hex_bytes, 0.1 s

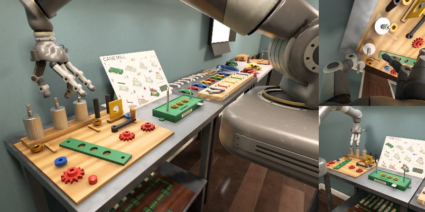R -371 208 656, 1 100 0, 98 -1 -19, 60, tips 0 -43 176, 30 125 157, 0 40 178, -30 125 157. Base. Camera 384, 0 37 93, 100 0 0

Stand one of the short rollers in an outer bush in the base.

7EC7E98818008008009A2800800800800800800800800800800800800800800800
